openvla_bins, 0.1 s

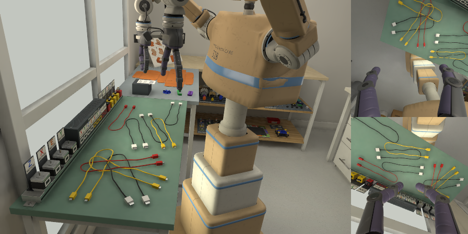R -129 -200 1051, -5 91 42, 35 41 -84, 26, tips 0 -22 146, 0 21 147. L -14 -120 788, -5 91 42, -35 -41 84, 126, tips 0 75 146, 0 -74 147. Base. Camera 583, 5 -91 -42

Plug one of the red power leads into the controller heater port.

126 129 134 127 134 133 53 128 128 128 128 128 128 128 128 128 128 128 128 255 128 128 128 128 128 128 128 128 128
